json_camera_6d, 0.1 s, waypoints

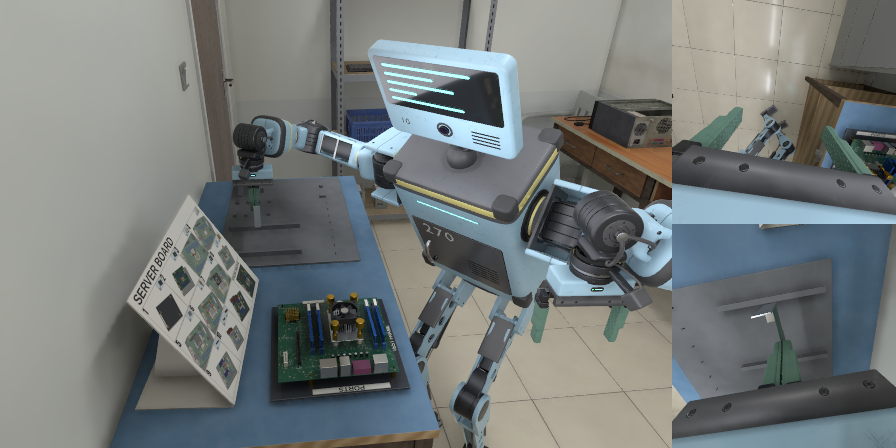R -238 -53 1366, -2 88 48, -99 5 -15, 0. L 389 178 764, 2 88 48, -100 2 1, 110. Base. Camera 751, -1 -88 -48
{"right": {"position": [-0.238, -0.053, 1.366], "rotation": [0.152, 0.473, -0.868, -0.988, 0.051, -0.145], "gripper": 0.000}, "left": {"position": [0.389, 0.178, 0.764], "rotation": [0.001, 0.483, -0.876, -1.000, 0.017, 0.008], "gripper": 0.110}, "base": [0.000, 0.000, 0.000]}

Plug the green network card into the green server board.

{"right": {"position": [-0.210, -0.006, 1.275], "rotation": [0.162, 0.475, -0.865, -0.986, 0.053, -0.155], "gripper": 0.000}, "left": {"position": [0.388, 0.178, 0.764], "rotation": [0.001, 0.483, -0.876, -1.000, 0.016, 0.008], "gripper": 0.110}, "base": [0.000, 0.000, 0.000]}
